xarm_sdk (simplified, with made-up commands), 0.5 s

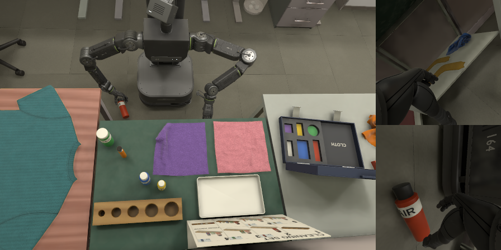R 195 -360 106, 64 7 -77, -37 91 -22, 67, tips 13 0 105, 20 79 105, 5 79 105, -8 33 56, -18 33 50. L 475 237 439, 9 -1 -100, -99 14 -10, 81, tips 13 10 103, 18 -89 104, 3 -90 105, -11 -90 102, -24 -88 86. Base. Camera 1058 -33 1814, -36 11 -93, 6 99 9
right.set_servo_cartesian([194.6, -360.1, 106.5, -164.2, 37.3, -148.2])
right.set_gripper_position(701)
right.move_thumb(12.8, 0.0, 104.7)
right.move_index(19.6, 79.1, 105.4)
right.move_middle(5.2, 79.1, 105.3)
right.move_ring(-8.3, 33.5, 55.7)
right.move_little(-18.1, 32.9, 50.2)
left.set_servo_cartesian([474.7, 236.6, 438.7, -174.5, 0.2, -98.3])
left.set_gripper_position(850)
left.move_thumb(12.7, 10.3, 103.3)
left.move_index(17.7, -89.0, 104.3)
left.move_middle(3.3, -89.5, 105.2)
left.move_ring(-10.5, -90.1, 102.1)
left.move_little(-23.7, -87.9, 85.7)
base.move(0.0, 0.0, 0.0)

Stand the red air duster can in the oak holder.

right.set_servo_cartesian([194.6, -360.0, 101.2, -164.1, 37.3, -148.2])
right.set_gripper_position(699)
right.move_thumb(12.9, 0.0, 104.5)
right.move_index(19.5, 78.4, 105.4)
right.move_middle(5.2, 79.2, 105.3)
right.move_ring(-8.1, 33.5, 55.8)
right.move_little(-17.9, 32.9, 50.5)
left.set_servo_cartesian([474.9, 236.8, 434.5, -174.5, 0.2, -98.3])
base.move(0.2, 0.2, 0.0)
